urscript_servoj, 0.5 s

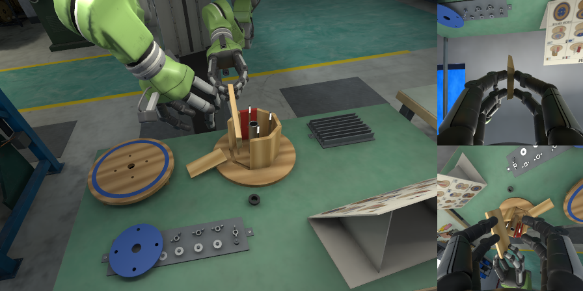R joints 13 49 49 8 145 150 -115, 646 -220 360, -6 44 -90, -66 -69 -29, 40, tips 18 -28 146, 18 28 146, -18 28 146, -18 -28 147. L joints -41 -13 45 94 137 76 84, 562 -107 342, 86 -30 -42, 36 93 6, 6, tips 18 11 146, 18 -10 146, -18 -10 146, -18 12 146. Torso joints 800. Base. Camera 1041 -330 660, -68 25 -68, 42 90 -9
servoj([0.2247, 0.8620, 0.8516, 0.1430, 2.5304, 2.6196, -2.0038]) # right
rq_move(175) # right
set_thumb([0.018, -0.028, 0.146]) # right
set_index([0.018, 0.028, 0.146]) # right
set_middle([-0.018, 0.028, 0.146]) # right
set_ring([-0.018, -0.028, 0.147]) # right
servoj([-0.7147, -0.2292, 0.7835, 1.6458, 2.3892, 1.3208, 1.4677]) # left
rq_move(244) # left
set_thumb([0.018, 0.011, 0.146]) # left
set_index([0.018, -0.010, 0.146]) # left
set_middle([-0.018, -0.010, 0.146]) # left
set_ring([-0.018, 0.012, 0.146]) # left
set_torso([0.800])
set_base([0.000, 0.000, 0.0000])

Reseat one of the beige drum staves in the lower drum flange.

servoj([0.2301, 0.1220, 1.3572, 0.4338, 2.2674, 2.6024, -1.6287]) # right
set_thumb([0.018, -0.027, 0.147]) # right
set_index([0.018, 0.027, 0.146]) # right
set_ring([-0.018, -0.028, 0.146]) # right
servoj([-0.6696, -0.0221, 0.8186, 1.3862, 2.3628, 1.8016, 1.5645]) # left
rq_move(255) # left
set_thumb([0.018, -0.010, 0.135]) # left
set_index([0.018, 0.018, 0.130]) # left
set_middle([-0.018, 0.018, 0.130]) # left
set_ring([-0.018, -0.014, 0.132]) # left
set_torso([0.804])
